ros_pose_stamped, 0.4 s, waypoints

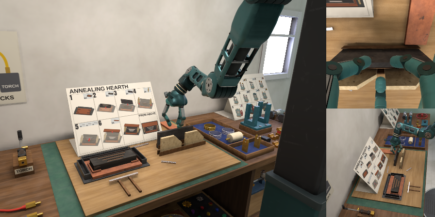R 545 -74 919, -1 0 -100, -49 -87 0, 37, tips 0 -26 153, 23 13 152, -23 13 153. Base. Camera -322 524 1320, 82 -49 -30, -51 -86 3
pose: {position: {x: 0.5453, y: -0.0739, z: 0.9189}, orientation: {x: 0.967, y: -0.254, z: -0.004, w: 0.001}}
gripper: {position: 0.0366}
thumb: {thumb_x: 0.0000, thumb_y: -0.0265, thumb_z: 0.1526}
index: {index_x: 0.0229, index_y: 0.0132, index_z: 0.1525}
middle: {middle_x: -0.0233, middle_y: 0.0134, middle_z: 0.1526}
base: {forward: 0.0000, left: 0.0000, turn_left: 0.000}

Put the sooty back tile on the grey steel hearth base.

pose: {position: {x: 0.5453, y: -0.0740, z: 0.8927}, orientation: {x: 0.967, y: -0.254, z: -0.003, w: 0.001}}
gripper: {position: 0.0233}
thumb: {thumb_x: 0.0000, thumb_y: -0.0175, thumb_z: 0.1526}
index: {index_x: 0.0159, index_y: 0.0092, index_z: 0.1525}
middle: {middle_x: -0.0153, middle_y: 0.0094, middle_z: 0.1526}
base: {forward: -0.0002, left: 0.0000, turn_left: 0.000}
